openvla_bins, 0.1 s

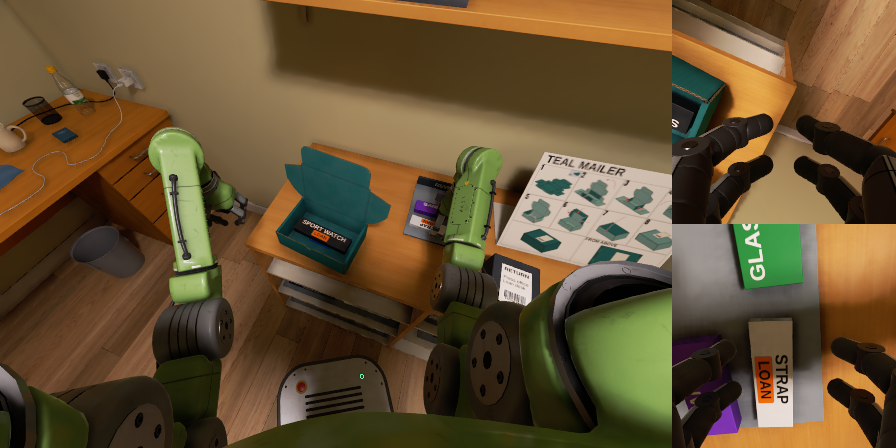R 335 3 787, 0 57 82, -43 74 -51, 71, tips 18 -44 146, 18 44 146, -18 43 146, -18 -43 147. L -281 -22 663, -1 41 91, -100 3 -2, 17, tips 18 16 147, 18 -16 146, -18 -16 147, -18 16 146. Base. Camera 1469, 0 -56 -83

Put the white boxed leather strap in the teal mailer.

128 132 134 128 128 128 145 128 128 128 128 128 128 128 128 128 128 128 128 128 128 128 128 128 128 34 128 128 128 128 128 128 128 128 128 128 128 128 128 128 128
